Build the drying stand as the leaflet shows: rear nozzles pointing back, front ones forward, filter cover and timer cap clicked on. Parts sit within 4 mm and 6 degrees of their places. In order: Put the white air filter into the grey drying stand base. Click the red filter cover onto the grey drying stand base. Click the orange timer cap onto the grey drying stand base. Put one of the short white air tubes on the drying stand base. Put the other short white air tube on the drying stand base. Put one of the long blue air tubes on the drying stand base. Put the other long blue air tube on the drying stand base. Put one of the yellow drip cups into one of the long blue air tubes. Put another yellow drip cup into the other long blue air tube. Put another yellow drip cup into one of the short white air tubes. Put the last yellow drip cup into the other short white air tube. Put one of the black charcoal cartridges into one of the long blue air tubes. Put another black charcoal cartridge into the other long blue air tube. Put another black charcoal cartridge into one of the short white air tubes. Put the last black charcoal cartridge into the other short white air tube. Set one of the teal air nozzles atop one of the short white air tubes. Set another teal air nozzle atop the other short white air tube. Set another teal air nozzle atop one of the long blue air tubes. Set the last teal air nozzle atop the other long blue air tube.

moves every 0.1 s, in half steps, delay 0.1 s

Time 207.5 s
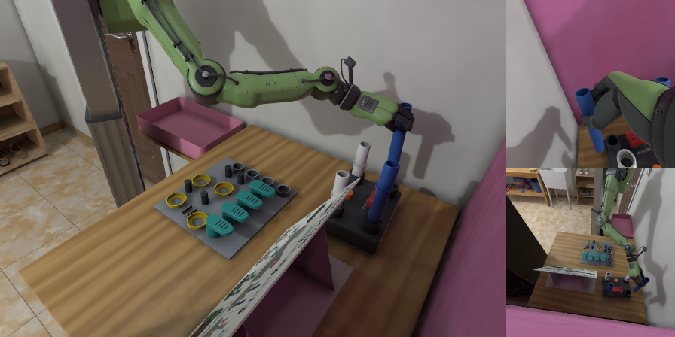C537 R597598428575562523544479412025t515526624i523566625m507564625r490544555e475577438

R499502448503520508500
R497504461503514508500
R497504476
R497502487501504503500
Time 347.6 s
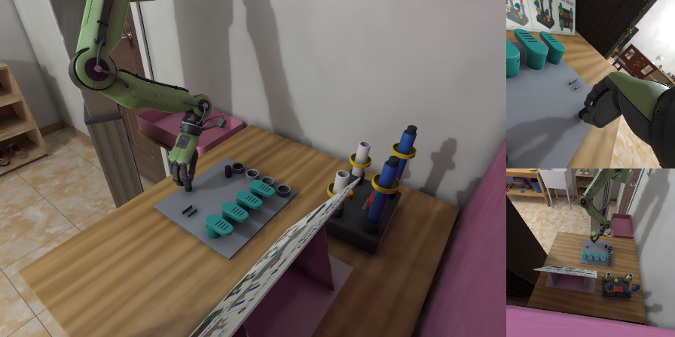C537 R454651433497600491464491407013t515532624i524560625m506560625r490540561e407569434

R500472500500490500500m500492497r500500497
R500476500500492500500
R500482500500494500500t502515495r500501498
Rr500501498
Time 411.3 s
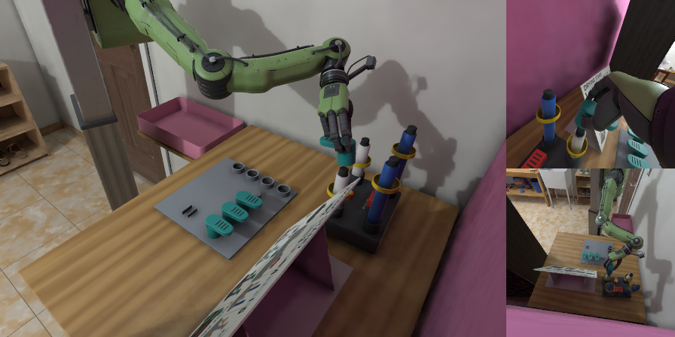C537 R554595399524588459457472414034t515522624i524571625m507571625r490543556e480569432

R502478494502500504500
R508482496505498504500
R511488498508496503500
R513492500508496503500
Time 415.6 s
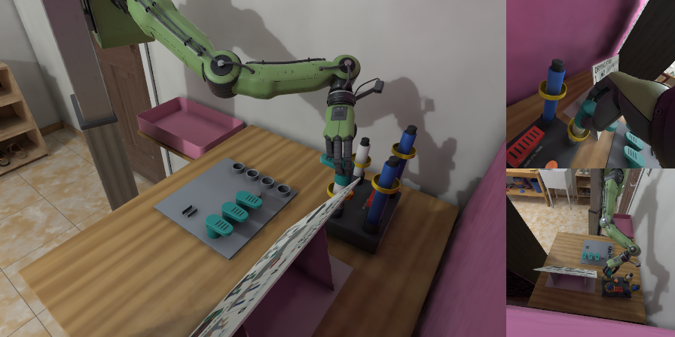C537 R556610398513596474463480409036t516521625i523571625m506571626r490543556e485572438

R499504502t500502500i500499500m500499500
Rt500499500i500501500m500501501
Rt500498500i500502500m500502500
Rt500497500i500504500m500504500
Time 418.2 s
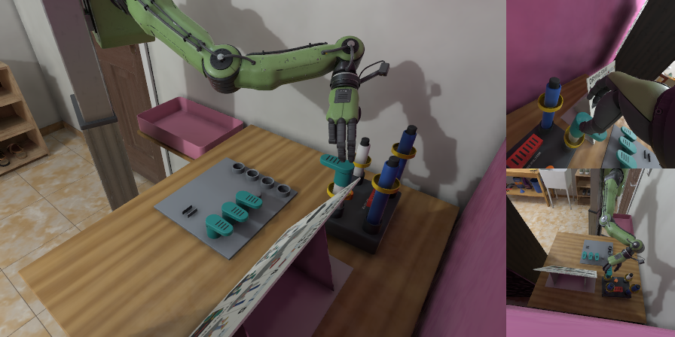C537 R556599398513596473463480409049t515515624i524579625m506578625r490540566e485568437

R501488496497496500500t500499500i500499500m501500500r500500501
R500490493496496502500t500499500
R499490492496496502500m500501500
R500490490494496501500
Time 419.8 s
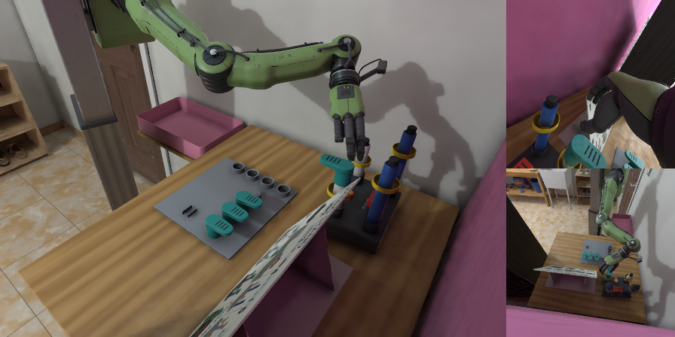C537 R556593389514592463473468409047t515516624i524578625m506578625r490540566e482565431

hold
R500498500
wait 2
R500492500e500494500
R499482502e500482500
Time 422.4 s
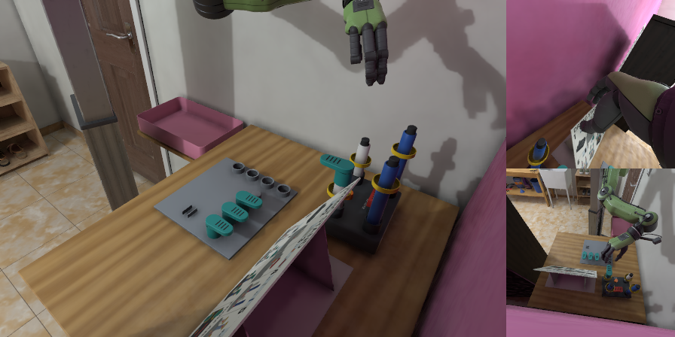C537 R556552389514592463473468409047t515516624i524578625m506578625r490540566e482524431

R500498500
hold
hold
B500500504
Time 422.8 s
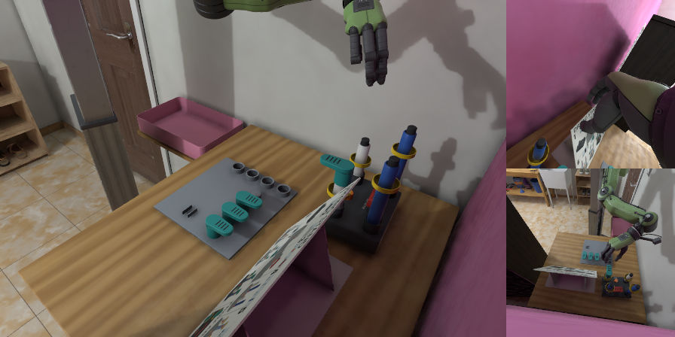C537 R556552389514592463473468409047t515516624i524578625m506578625r490540566e482524431

B500500517
R500500503 B500500536
B500500552
B500500557
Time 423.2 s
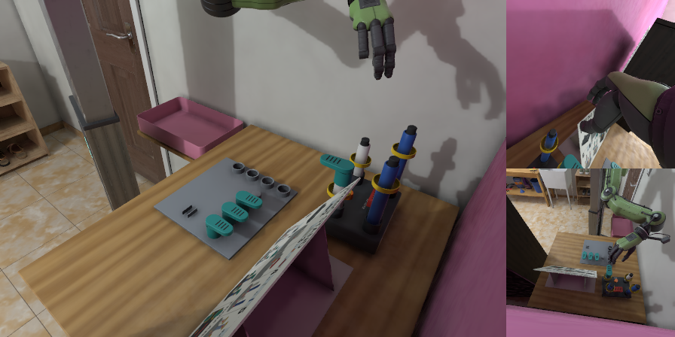C537 R564552400517592465479468408047t515516624i524578625m506578625r490540566e486524435

R500498506 B500500552
B500500537
B500500517
hold
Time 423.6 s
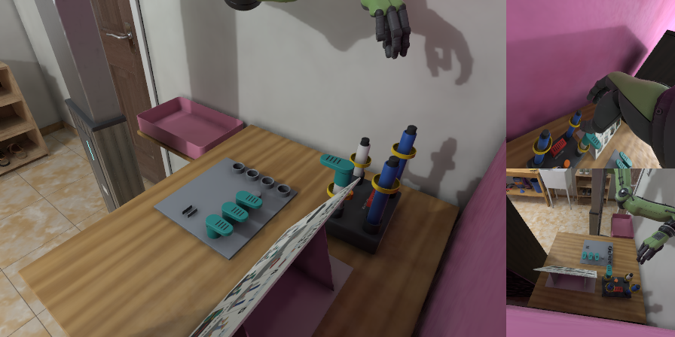C537 R578552425521592467491468406047t515516624i524578625m506578625r490540566e496524450

R499500493
hold
hold
hold
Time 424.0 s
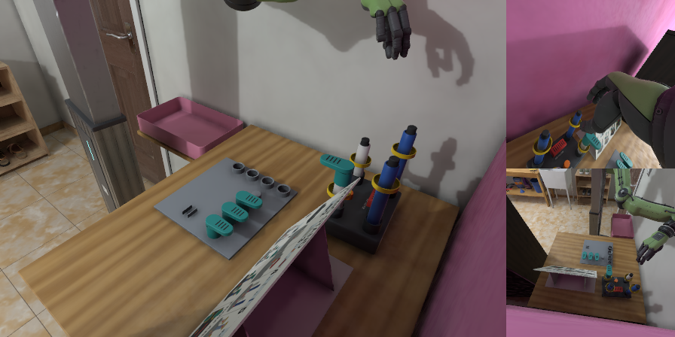C537 R577552424521592467491468406047t515516624i524578625m506578625r490540566e496524451

hold
hold
hold
R501512499497494503500
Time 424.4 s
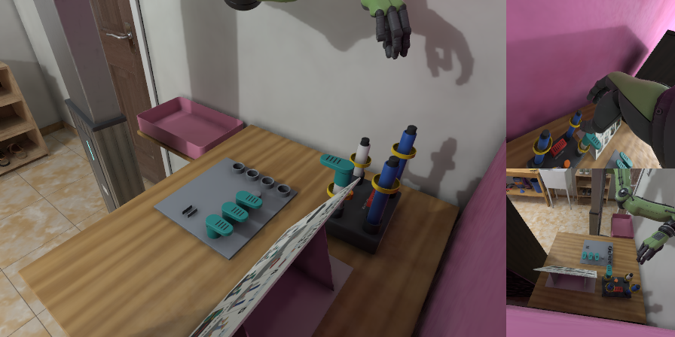C537 R577552424521592467491468406047t515516624i524578625m506578625r490540566e496524451

R503528500494488505500
R504546499491480508500
R504556496489476512500
R502564493488472514500
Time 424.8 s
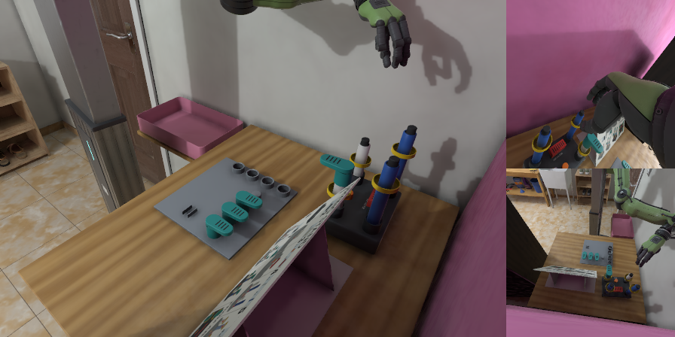C537 R578559423520591464502463407047t515516624i524578625m506578625r490540566e495526450

R499566493487470515500
R497566494487468515500
R497562494489468515500
R495562494489468515500
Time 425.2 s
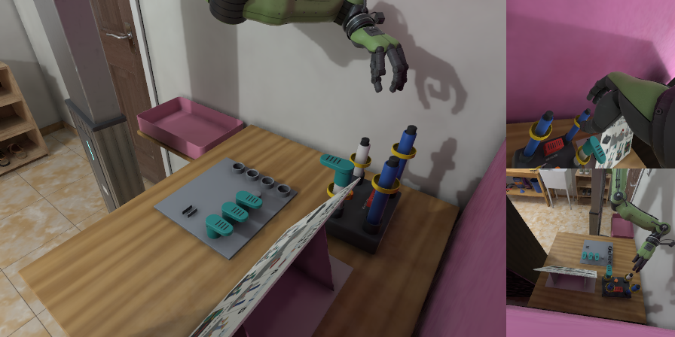C537 R578572422519590460526457414047t515516624i524578625m506578625r490540566e490530447

R490560492489468515500
R489560494491468517500
R488556492492468515500
R486554494492468515500
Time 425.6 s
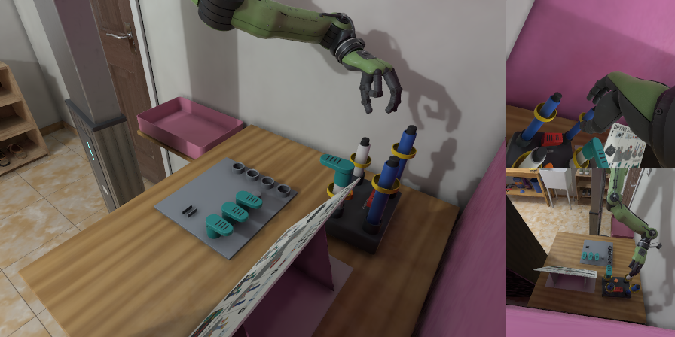C537 R576585420518589458550455426047t515516624i524578625m506578625r490540566e485533442

R485552495492468515500
R483550496494468517500
R483548496494468517500
R480546496495468515500
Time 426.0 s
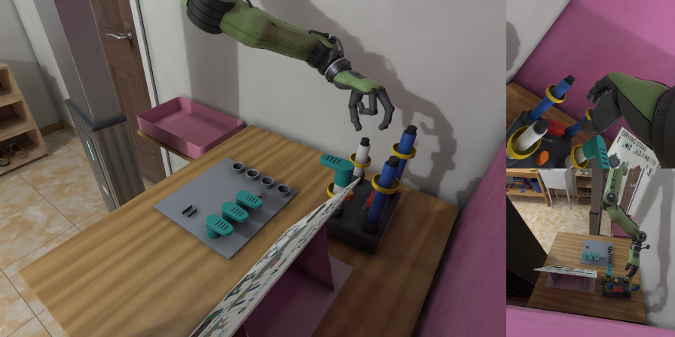C537 R573594419518589457567457440047t515516624i524578625m506578625r490540566e480534438

R477546499495468515500
R475544499496468517500
R473544500496468517500
R473540500496468517500
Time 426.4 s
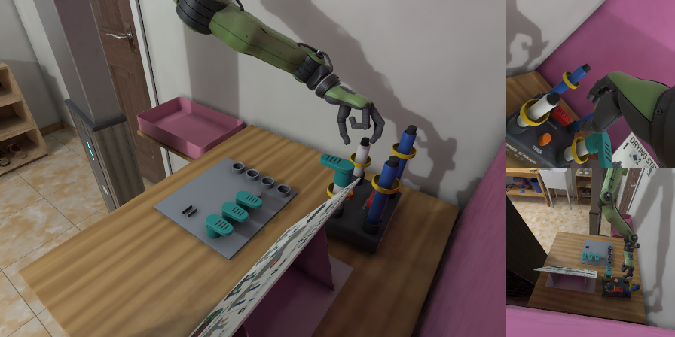C537 R568605418517589458586465462047t515516624i524578625m506578625r490540566e476533434

R472540501496466517500
R469538504498466518500
R464538502499468517500
R463536504499468517500
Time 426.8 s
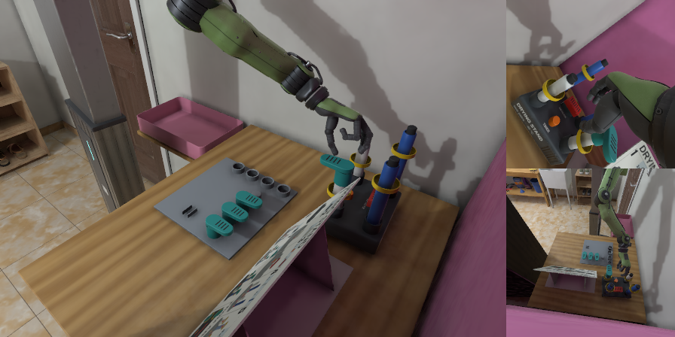C537 R562613418516590459596476484047t515516624i524578625m506578625r490540566e472531430

R460534504499468517500
R457532504499468517500
R455530503502468517500
R453528505502468517500
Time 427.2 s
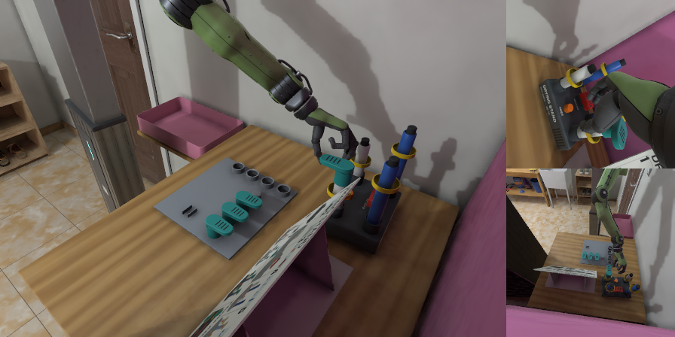C537 R554620419514591462599487507047t515516624i524578625m506578625r490540566e470528427

R450528505502468517500
R447526504502466517500
R445524501505468517500
R443522500505468517500
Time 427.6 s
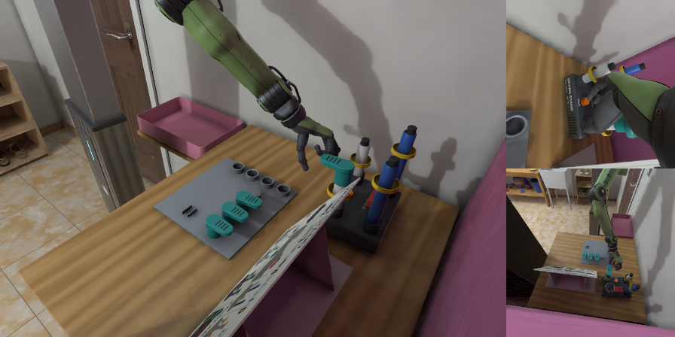C537 R543625420512594467595499530047t515516624i524578625m506578625r490540566e467526425

R441520500506468516500
R438518500506468516500
R434516498506470516500
R430514494508470515500
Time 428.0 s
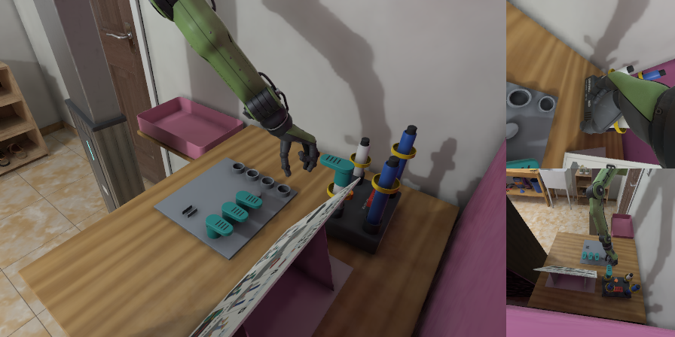C537 R531630420508596473586507551047t515516624i524578625m506578625r490540566e464524422

R427512491511470515500
R421510488509470513500
R419508485511472512500
R417510480511476509500
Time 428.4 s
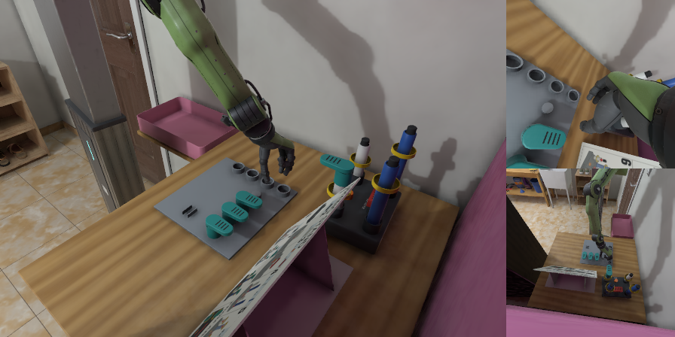C537 R516633418504598480572511569047t515516624i524578625m506578625r490540566e461522420

R418512477511482506500
R433516480507488502500
R453518483503496497500
R474518492
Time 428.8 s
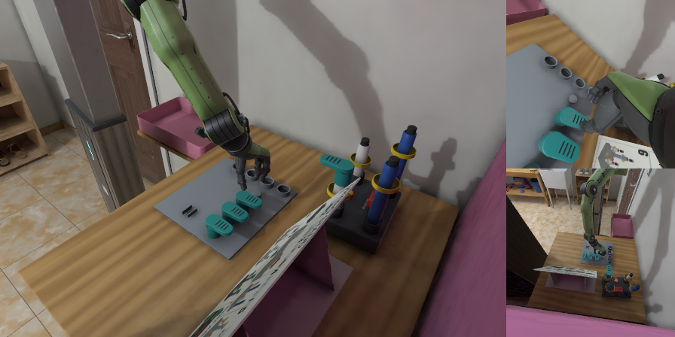C537 R501636414503599487563509577047t515516624i524578625m506578625r490540566e453524418

R489514497500502497500
R499506501499502499500
R500502500
R500500500
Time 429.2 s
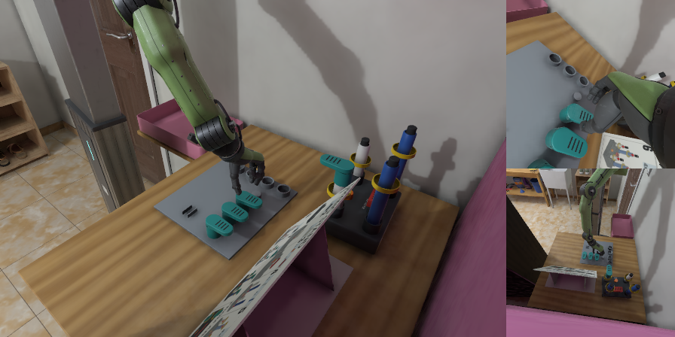C537 R498638413505599486564508577047t515516624i524578625m506578625r490540566e450528418

hold
hold
R500510500e500510500
R500526500e500526500
R500542500e499542501
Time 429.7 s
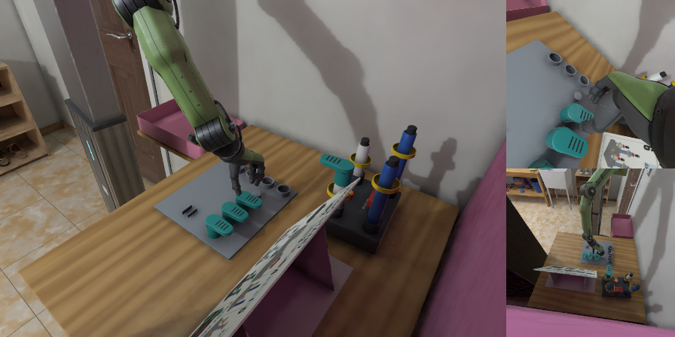C537 R498639413505599486564508577047t515516624i524578625m506578625r490540566e450528418

R500546500e500546500
R500542500e500542500
R501526501e500526500
hold
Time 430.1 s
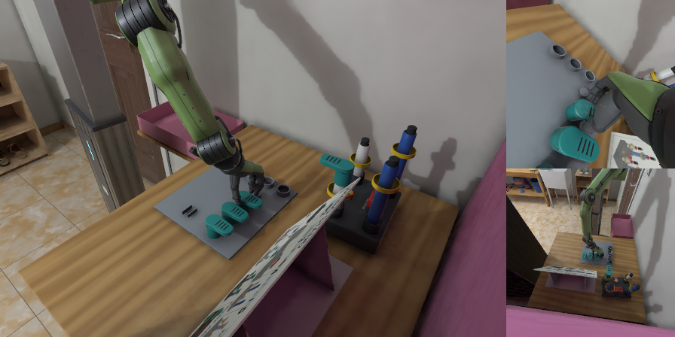C537 R498648413504599486564508577047t515516624i524578625m506578625r490540566e450537418

R500498500
hold
hold
hold
R499500501499498499500
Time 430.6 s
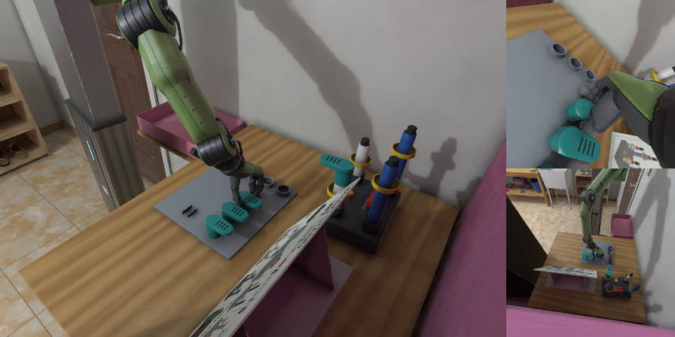C537 R498649413504599486564508577047t515516624i524578625m506578625r490540566e450538418

R499500501499496499500
R497500500497494497500
R499500499497494497500
R499502499499494496500
